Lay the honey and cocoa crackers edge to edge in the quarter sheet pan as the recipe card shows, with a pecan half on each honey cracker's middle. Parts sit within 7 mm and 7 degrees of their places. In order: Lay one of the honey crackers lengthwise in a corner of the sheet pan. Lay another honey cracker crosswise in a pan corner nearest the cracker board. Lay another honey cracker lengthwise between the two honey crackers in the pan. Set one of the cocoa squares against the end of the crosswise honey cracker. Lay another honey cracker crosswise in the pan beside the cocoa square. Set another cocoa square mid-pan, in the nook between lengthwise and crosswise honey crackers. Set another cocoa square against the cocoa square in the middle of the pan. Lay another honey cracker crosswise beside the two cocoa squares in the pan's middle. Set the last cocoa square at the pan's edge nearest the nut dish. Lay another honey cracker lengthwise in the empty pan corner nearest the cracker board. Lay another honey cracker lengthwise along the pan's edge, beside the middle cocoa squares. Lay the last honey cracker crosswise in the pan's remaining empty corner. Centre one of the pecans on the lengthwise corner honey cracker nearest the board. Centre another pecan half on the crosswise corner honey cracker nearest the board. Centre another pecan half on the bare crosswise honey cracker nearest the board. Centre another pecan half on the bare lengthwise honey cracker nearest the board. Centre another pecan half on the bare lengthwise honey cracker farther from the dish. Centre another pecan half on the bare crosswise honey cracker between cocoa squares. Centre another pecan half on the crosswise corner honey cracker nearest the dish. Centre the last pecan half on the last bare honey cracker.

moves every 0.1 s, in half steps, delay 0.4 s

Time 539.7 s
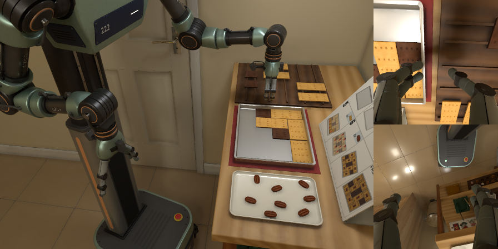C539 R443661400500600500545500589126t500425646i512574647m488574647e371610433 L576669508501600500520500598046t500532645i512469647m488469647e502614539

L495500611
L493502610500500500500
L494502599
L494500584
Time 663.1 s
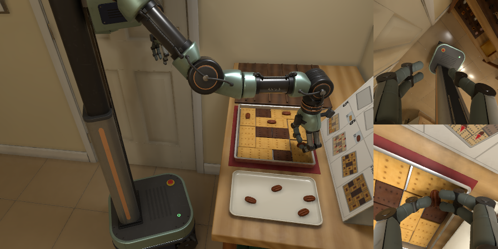C539 R588674433500600501530500405012t500484630i512513631m488513631e509604434 L464661580500600500555500416045t500532645i512470646m488470646e386609566

R507496542500460500500
R507498539500462500500
R506500541500462500500
R507498539500462500500
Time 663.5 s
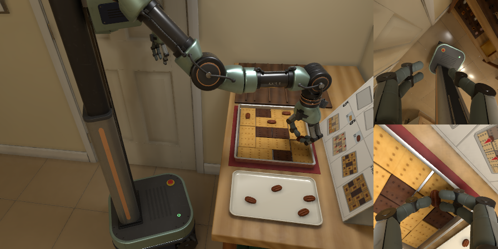C539 R589674442500600500556500417012t500484630i512513631m488513631e510604440 L464661580500600500555500416045t500532645i512470646m488470646e386609566

R507498542500460500500
R507500539500460500500
R506502541501460498500
R505502535500462500500
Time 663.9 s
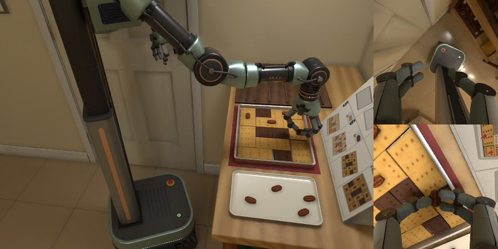C539 R591674450500600500577500436012t500484630i512513631m488513631e512604446 L464661580500600500555500416045t500532645i512470646m488470646e386609566

R504504532500462500500
R504500522500470500500
R501500513500478500500
R499498504500488500500
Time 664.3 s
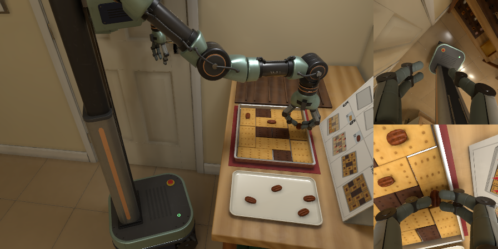C539 R593675459500600500592500461012t500484630i512513631m488513631e515602451 L464661580500600500555500416045t500532645i512470646m488470646e386609566

hold
hold
hold
R497502500499500494500
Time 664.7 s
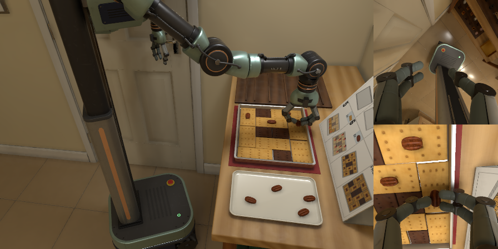C539 R594676463500600500598500480012t500484630i512513631m488513631e517601455 L464661581500600500555500416045t500532645i512470646m488470646e385609566

R496508499498500489500
R494518501497500483500
R494522501497500480500
R494518501497500480500
R497510500498500486500m500498500
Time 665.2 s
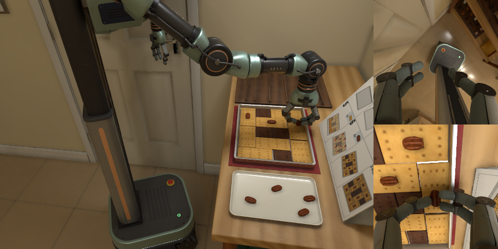C539 R594676463501600500598499481012t500484630i512513631m488513631e516601455 L464661580500600500555500416045t500532645i512470646m488470646e385609566

Rt500501500i500499500m500499500
R499500502t500499500i500501500m500501500
Rt500497500i500502500m500503500
Rt500496500i500504500m500504500
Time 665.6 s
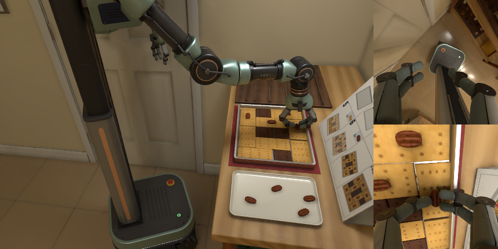C539 R594680463513599498597486481012t500484630i512513631m488513631e508608454 L464661580500600500555500416045t500532645i512470646m488470646e385609566

Ri500505500m500504500
hold
hold
hold
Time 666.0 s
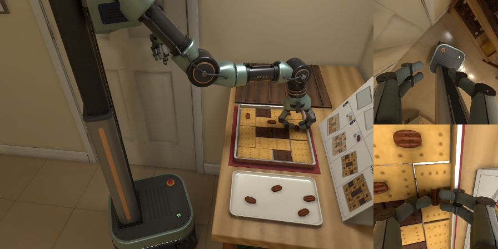C539 R594681463516599497597484481014t500483630i512514631m488514631e507609454 L464661580500600500555500416045t500532645i512470646m488470646e386609566

hold
hold
R498490499
R498484499
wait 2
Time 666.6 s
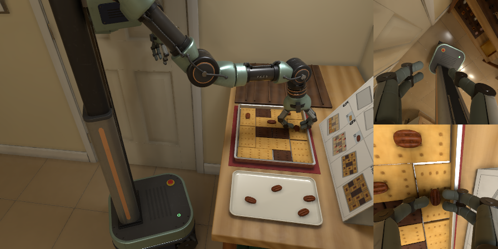C539 R594681463516599497597484481021t500480630i512519631m488518631e507609454 L464661580500600500555500416045t500532645i512470646m488470646e386609566

R497498500
hold
R497496500t500497500i500503500m500503500
R497492500
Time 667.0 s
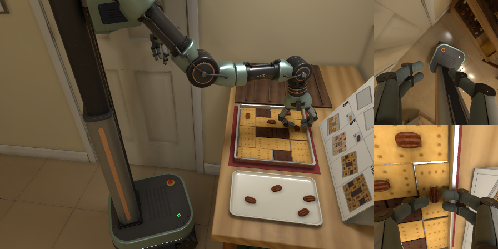C539 R594679463516599497597484481021t500480630i512519631m488518631e507609454 L464661580500600500555500416045t500532645i512470646m488470646e386609566

R497486498502502504500
R495482489501508508500
R491478479502514511500
R479480461503522510500
R470484439503530510500
R458492424505534511500
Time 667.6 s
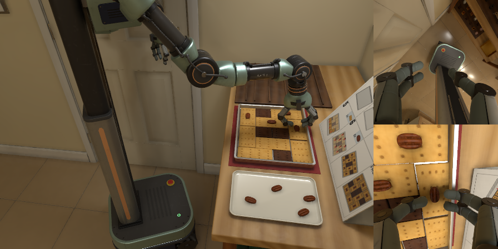C539 R594678463515599498597485481026t500478630i512521631m488521631e507609454 L464661580500600500555500416045t500532645i512470646m488470646e386609566

R452496412505536511500
R452498409504534508500
R453498410504534505500
R450498408502536504500
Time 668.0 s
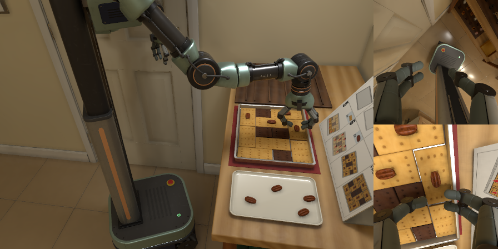C539 R590674455507600498594492466027t500477630i512522631m488521631e507609448 L464661581500600500555500416045t500532645i512470646m488470646e386609566

R452498409502536501500
R453498410500534500500
R452500409500534500500
R450502411500534500500
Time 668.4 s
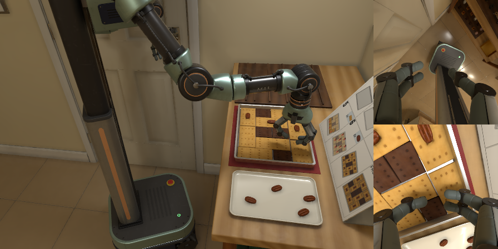C539 R580674437501600500582499443027t500477630i512522631m488521631e500610433 L464661580500600500555500416045t500532645i512470646m488470646e386609566

R452504412500534500500
R456506420500534500500
R461506431500534500500
R472504453500526500500
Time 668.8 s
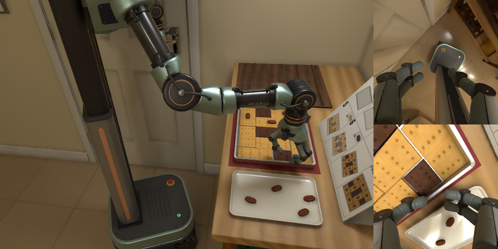C539 R570674417500600500565500424027t500477630i512522631m488521631e491607417 L464661580500600500555500416045t500532645i512470646m488470646e386609566

R482500470500520500500
R491498489
R497498498500504500500
hold
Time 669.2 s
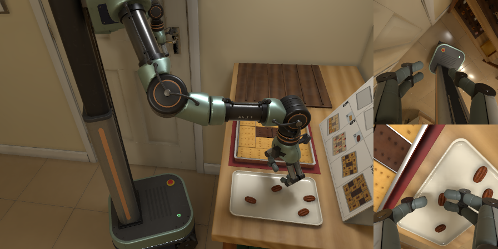C539 R562676400500600500545500411027t500477630i512522631m488521631e484601404 L464661580500600500555500416045t500532645i512470646m488470646e386609566

hold
hold
hold
hold
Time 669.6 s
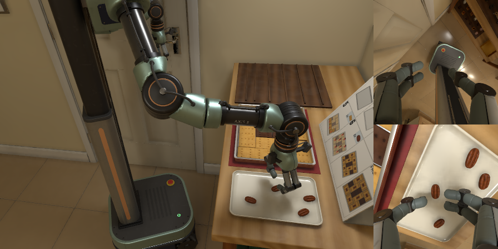C539 R559676396500600500536500407027t500477630i512522631m488521631e482599401 L464661580500600500555500416045t500532645i512470646m488470646e386609566

R498498503
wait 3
R497504500
R497512500500502500500
R499522502500506500500
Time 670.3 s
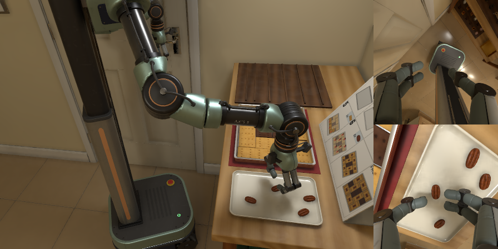C539 R559676396500600500536500407027t500477630i512522631m488521631e482599401 L464661580500600500555500416045t500532645i512470646m488470646e386609566

R499528502500506500500
R499524502498504499500
R497516500498504499500
hold
hold
